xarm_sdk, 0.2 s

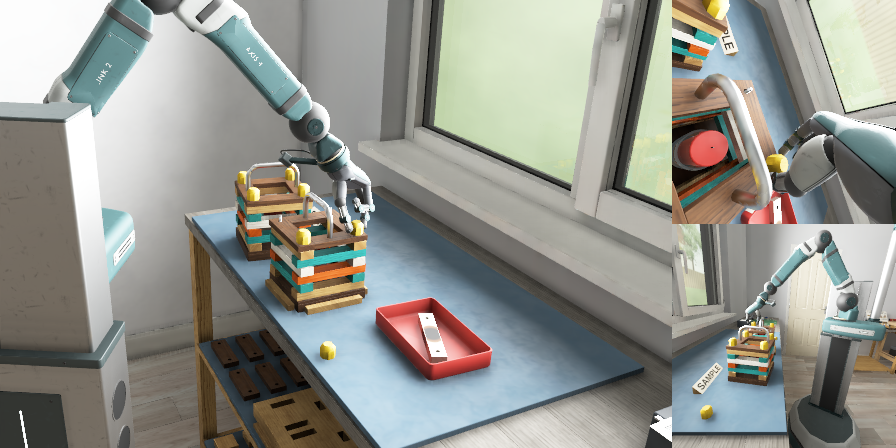R 273 -506 174, -29 -16 -94, 75 -65 -12, 17, tips 15 24 124, 16 68 125, 6 44 73. Base. Camera -1036 -507 714, 92 3 -38, 4 -100 3
arm.set_servo_cartesian([272.7, -505.7, 174.0, -172.9, 17.8, 51.3])
arm.set_gripper_position(152)
arm.move_thumb(14.5, 23.8, 124.2)
arm.move_index(15.9, 67.9, 124.5)
arm.move_middle(6.3, 44.0, 72.8)
base.move(0.0, 0.0, 0.0)

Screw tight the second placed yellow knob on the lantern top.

arm.set_servo_cartesian([273.2, -505.5, 173.8, -172.6, 19.1, 53.5])
arm.set_gripper_position(146)
arm.move_thumb(14.6, 24.7, 124.2)
arm.move_index(15.8, 68.1, 124.5)
arm.move_middle(6.3, 44.0, 72.6)
